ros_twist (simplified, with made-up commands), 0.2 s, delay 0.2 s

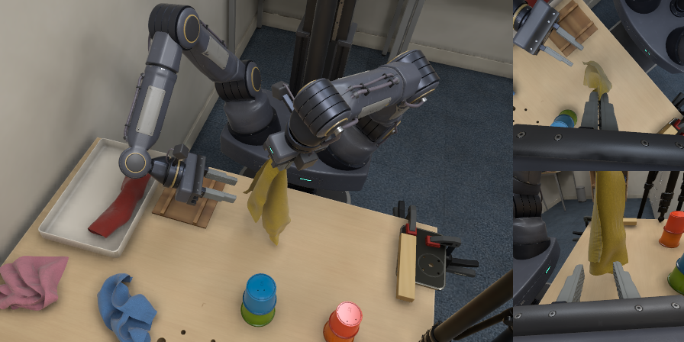R 445 -84 160, -27 90 -35, 96 29 0, 40. L 463 32 320, -25 -24 -94, -71 71 0, 2. Base. Camera 1049 124 988, -63 -16 -76, -31 95 6

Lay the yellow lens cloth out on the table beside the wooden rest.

right_twist: {linear: {x: -0.021, y: 0.063, z: -0.024}, angular: {x: 0.00, y: 0.01, z: 0.02}}
right_gripper: {position: 0.040}
left_twist: {linear: {x: 0.000, y: 0.000, z: 0.000}, angular: {x: 0.00, y: 0.00, z: 0.00}}
left_gripper: {position: 0.003}
cmd_vel: {linear: {x: 0.000, y: 0.000}, angular: {z: 0.00}}
